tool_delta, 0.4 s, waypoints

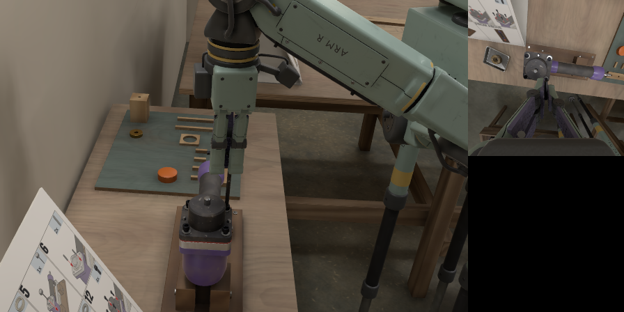R 15 410 658, 0 100 0, -13 0 99, 4. Camera 666, 3 52 85, 100 -6 0

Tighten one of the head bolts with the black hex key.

R500499493500500485496
